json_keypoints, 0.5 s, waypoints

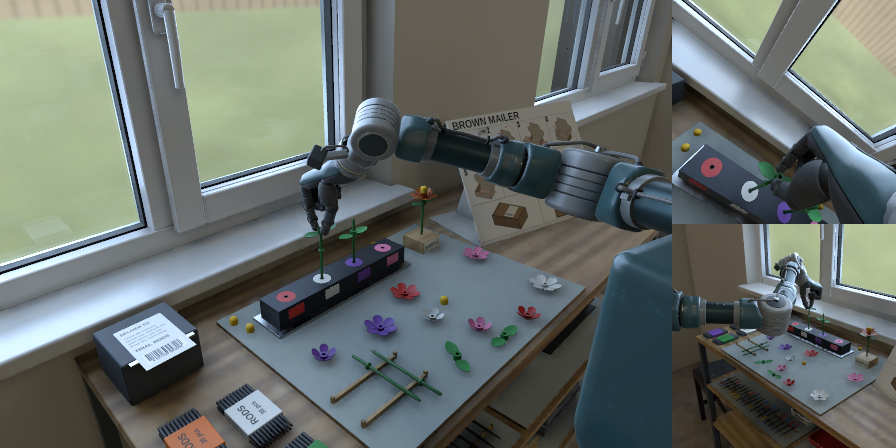R 671 61 963, 5 3 -100, 95 30 6, 1, tips 16 33 124, 16 57 126, 6 43 68, -10 41 61, -21 40 55. Base. Camera -43 375 1329, 82 -40 -42, -45 -89 -3
{"arm": {"points": [665.3, 56.8, 1082.5, 661.2, 57.6, 962.1, 681.6, 64.1, 963.4], "thumb": [15.9, 33.5, 124.4], "index": [16.1, 56.5, 126.1], "middle": [6.3, 43.4, 67.8], "ring": [-9.5, 41.0, 60.6], "little": [-21.2, 40.2, 55.1]}, "base": [0.0, 0.0, 0.000]}

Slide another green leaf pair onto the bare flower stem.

{"arm": {"points": [665.6, 58.6, 1052.8, 662.2, 59.7, 932.5, 681.3, 65.7, 933.7], "thumb": [16.7, 39.4, 122.7], "index": [16.9, 50.6, 124.4], "middle": [6.4, 43.3, 68.4], "ring": [-9.6, 40.7, 60.5], "little": [-20.9, 40.2, 55.2]}}
